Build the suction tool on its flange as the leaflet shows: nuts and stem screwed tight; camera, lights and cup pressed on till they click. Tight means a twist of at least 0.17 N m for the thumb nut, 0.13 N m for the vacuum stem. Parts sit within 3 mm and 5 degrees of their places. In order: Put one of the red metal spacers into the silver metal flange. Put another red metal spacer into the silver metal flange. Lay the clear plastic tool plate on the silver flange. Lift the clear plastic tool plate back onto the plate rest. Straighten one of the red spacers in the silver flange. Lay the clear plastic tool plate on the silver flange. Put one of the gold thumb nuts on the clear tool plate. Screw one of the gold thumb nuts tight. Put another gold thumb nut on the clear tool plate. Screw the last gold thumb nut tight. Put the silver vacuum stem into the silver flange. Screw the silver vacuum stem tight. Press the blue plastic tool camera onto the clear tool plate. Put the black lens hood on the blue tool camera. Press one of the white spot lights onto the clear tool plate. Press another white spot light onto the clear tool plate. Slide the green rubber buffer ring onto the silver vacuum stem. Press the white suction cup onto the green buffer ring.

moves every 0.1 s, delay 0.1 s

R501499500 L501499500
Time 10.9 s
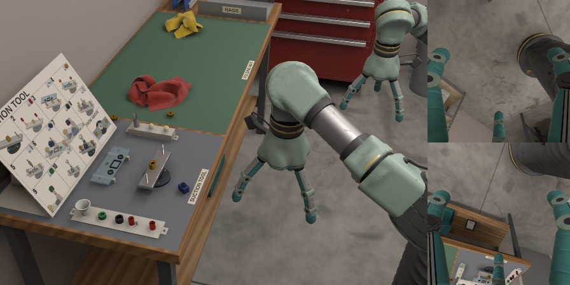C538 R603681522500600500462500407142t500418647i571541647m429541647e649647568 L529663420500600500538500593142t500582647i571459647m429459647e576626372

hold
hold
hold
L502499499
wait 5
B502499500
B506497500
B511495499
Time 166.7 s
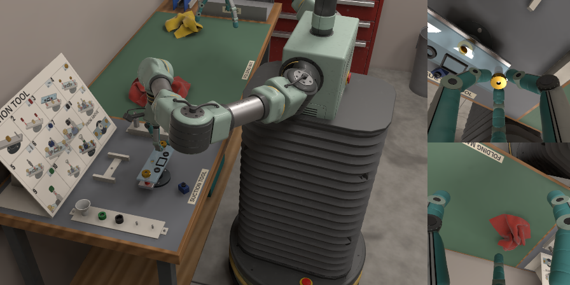C538 R503681658500600500464500407142t500418647i571541647m429541647e548647705 L459725534500600500416500555025t500521646i518490645m483490645e485663469

L501498500500423500500
L501499500500423500500
L501499500500424500500
L501499500500424500500
L502498500500423500500
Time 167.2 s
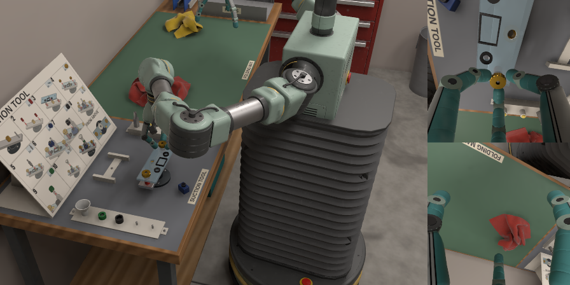C538 R503681658500600500464500407142t500418647i571541647m429541647e548647705 L459725534500600500420500441025t500521646i518490645m483490645e485666468

L501498500500423500500e497505503
L501499500500423500500t500501500m499499500
L501499500500423500500
L501499500500423500500
L501499500500427500500i501499501m498499501
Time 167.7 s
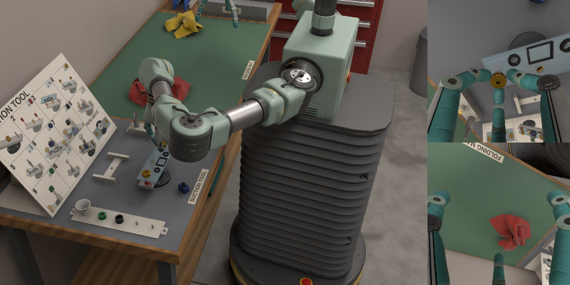C538 R503681658500600500464500407142t500418647i571541647m429541647e548647705 L459725534500600500507500400026t500522646i518490645m483490645e485668468

L501499501500448500500
L501499501500472500500t500501500
Li501500501
L502498500
Li501500500
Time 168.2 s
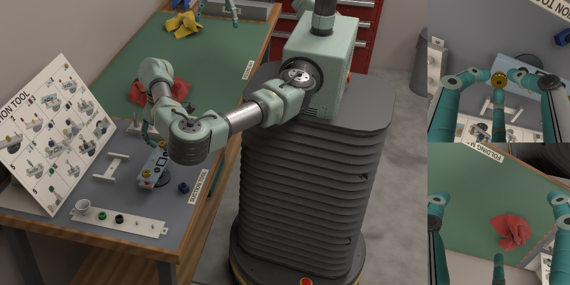C538 R503681658500600500464500407142t500418647i571541647m429541647e547647705 L459725534500600500560500420029t500523646i519489647m481489646e484671469

hold
Lt500500501
Lt500497500i496502500m503501500
L501499500500503500500t500496500m503502500
L501499500500509500500t500495500m503502500
L501499500500530500500t500496500i496503500m503502500
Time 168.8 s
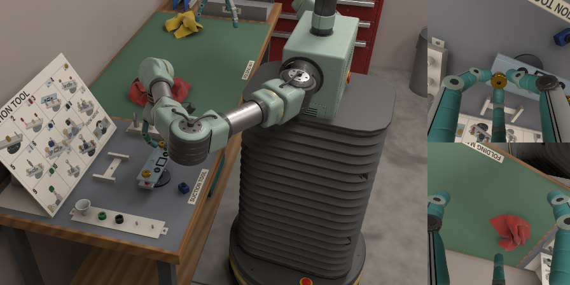C538 R503681658500600500464500407142t500418647i571541647m429541647e548647705 L459725534500600500557500418023t500519646i517490647m483490646e484671468

L501498500500552500500t500501500i498501500m502501500e499491503
L501498500500568500500t500497498i495503497m505502498
L501498501500574500500t500494497i491506495m509504496
L501499500500576500500t500491496i489508493m510506494
L501499500500577501500t500491496i489509493m511506494
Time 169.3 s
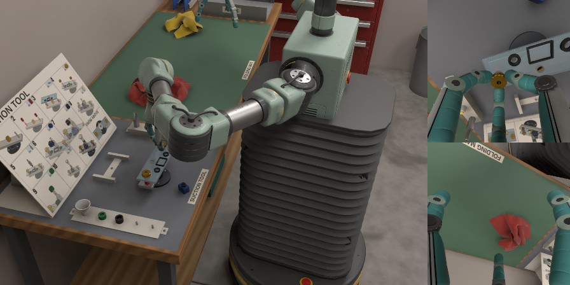C538 R503681658500600500464500407142t500418647i571541647m429541647e548647705 L459725534500600500473500404019t500518646i514489646m485492646e485668469

L501498500500577501500t500490496i488510493m511506494
L501498500500577500500t500491496e500491501
L501498500500577500500
L500498500500577500500i489510493
L500498500500577500500
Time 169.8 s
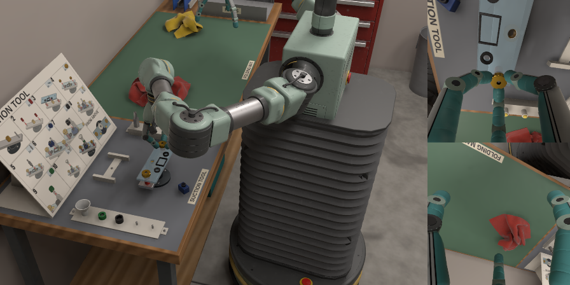C538 R503681658500600500464500407142t500418647i571541647m429541647e548647705 L459725534500600500404500471019t500518646i514489646m486492646e485665468

L500498500500577500500
L500498500500577500500e500490502
L500498500500578500500
L500498500500578500500
L500498500501577500500
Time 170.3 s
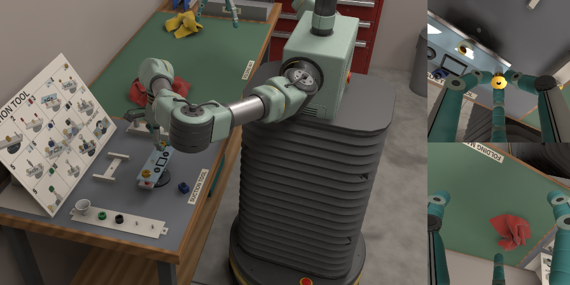C538 R503681658500600500464500407142t500418647i571541647m429541647e547647705 L459725534500600500432500574019t500518646i514489646m485492646e485662469

L500498500501577500500
L500498501501577501500
L500498501500577501500e499490504
L501498501500577501500i490511494
L501498501500577500500
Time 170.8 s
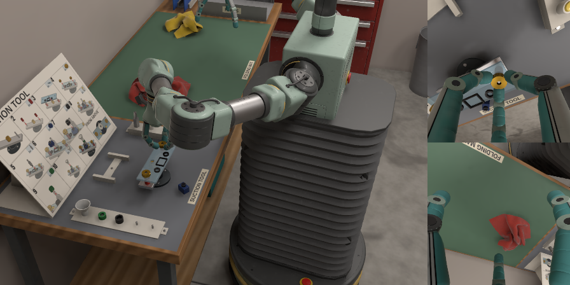C538 R503681658500600500464500407142t500418647i571541647m429541647e547647705 L459725534500600500546500589019t500518646i514490646m485492646e486659469

L501498501500577500500
L501498501500577500500
L501498501500577500500
L501498501500577500500e499491504
L501498501500573500500
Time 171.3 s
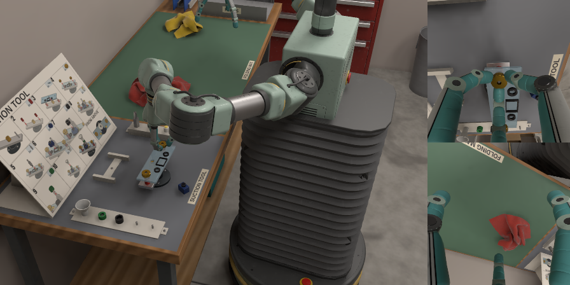C538 R503681658500600500464500407142t500418647i571541647m429541647e547647705 L459725534500600500600500509019t500518646i514490646m485492646e486657469

L501498501500553500500
L501498500500529500500
Lt500492496i492509495m509505495
Lt500493497i494508496m507504497
Lm506504497
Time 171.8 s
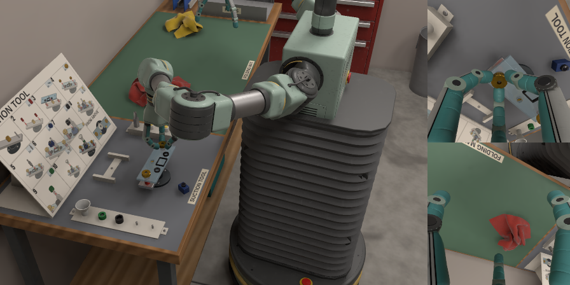C538 R503681658500600500464500407142t500418647i571541647m429541647e547647705 L458725534500600500588500453019t500519646i514491646m486492645e486655470

L502498500i494507496
L502498500500498500500t500496498i497504498m503502498
L502498500500495500500t500500499i499500500m501500500
L502498500500480500500t500502500i501499500m499499500
L502498501500458500500t500503500i502499500m498499500
L501498501500439500500
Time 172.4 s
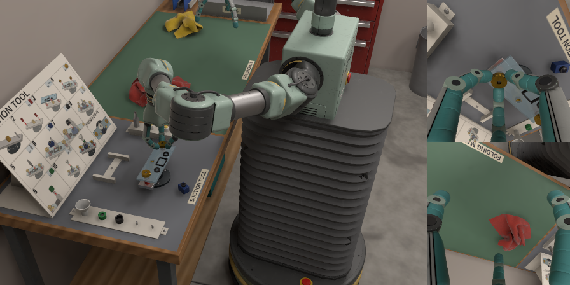C538 R503681658500600500464500407142t500418647i571541647m429541647e547647705 L459725534501600500593499464022t500520646i516490647m484490646e486655470

L501498500500428500500t500501500e498505501
L501499500500424500500m499501499
L501498500500423500500i502499500m499500500
L501499500500423500500m498499500
L501499500500423500500t500501500i502499500
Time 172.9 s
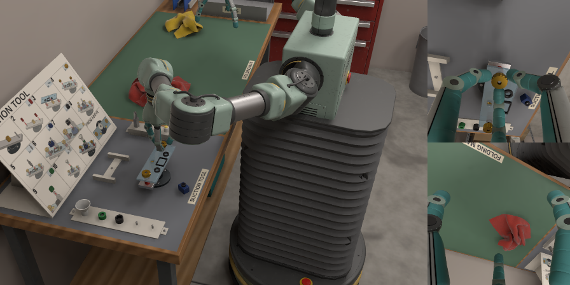C538 R503681658500600500464500407142t500418647i571541647m429541647e548647705 L459725534501600500579499562026t500522646i518489646m482490646e486658469

L501499500499423500500
L502498500499423500500t500501501i501500500m499499501e498503501
L502498500500423500500
L501498500500424501500
L501499500500424501500i501500500
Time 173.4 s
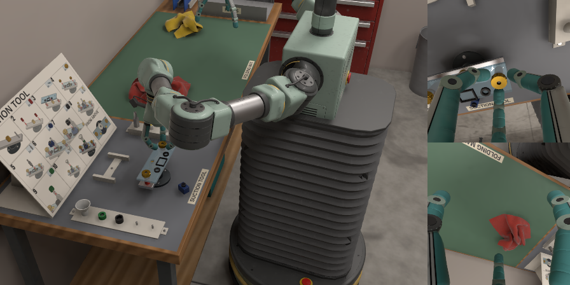C538 R503681658500600500464500407142t500418647i571541647m429541647e548647705 L459725534500600500479500598029t500523647i519488647m480489647e486661469

L501499500500423500500
L501499501500423500500
L501498501500423500500e497505502
L501498501500423500500
L501498500500423500500
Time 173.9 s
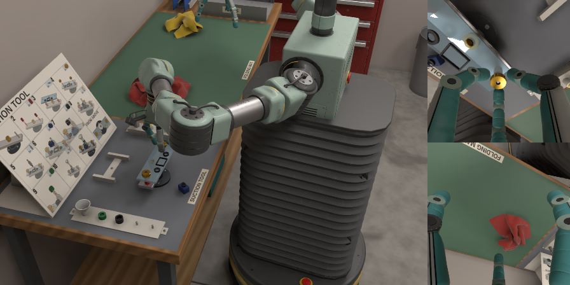C538 R503681658500600500464500407142t500418647i571541647m429541647e548647705 L459725534500600500407500536030t500523647i520488647m480489647e485664468

L501499500500423500500
L501499500500423500500
L501499500500423500500e497505503
L501499500500423500500
L502499500500424500500
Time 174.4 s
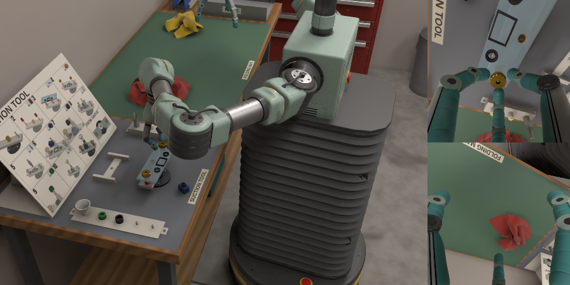C538 R503681658500600500464500407142t500418647i571541647m429541647e548647705 L458725534500600500435500424030t500523647i520488647m480489647e485667468

L502499500500424500500
L501498500500424500500
L501498500500423500500
L501498500500436500500
L501499500500460500500e498503502
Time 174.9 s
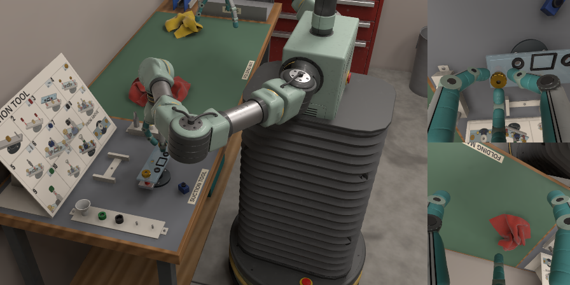C538 R503681658500600500464500407142t500418647i571541647m429541647e548647705 L459725534500600500528500404030t500523647i520488647m480489647e484670468

hold
L501499501500495500500
hold
hold
hold
